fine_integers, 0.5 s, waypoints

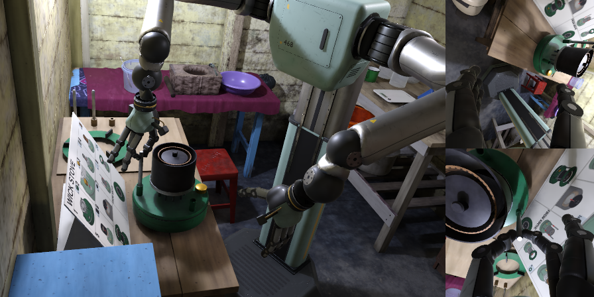R 599 -149 211, 3 0 -100, 99 11 3, 6, tips 0 -13 145, 23 78 145, 0 11 146, -23 89 140. L 543 248 224, -4 -55 -84, -7 -83 55, 126, tips 0 76 145, 23 -74 146, 0 -74 147, -23 -74 146. Base. Camera 1170 642 846, -65 -56 -52, -71 69 14
59875,-14911,21054,20845,23182,269,599,0,-1314,14458,2303,7786,14530,0,1056,14643,-2303,8865,14029,54297,24845,22359,25582,-981,-208,12610,0,7563,14493,2303,-7370,14646,0,-7403,14651,-2303,-7386,14648,0,0,0

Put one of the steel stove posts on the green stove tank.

59875,-14884,21099,20845,23177,270,2500,0,-2442,14490,2303,9086,13830,0,2295,14605,-2303,9565,13529,54309,24750,22364,25618,-1094,-230,12610,0,7575,14486,2303,-7386,14687,0,-7337,14692,-2303,-7456,14668,15,-10,-3
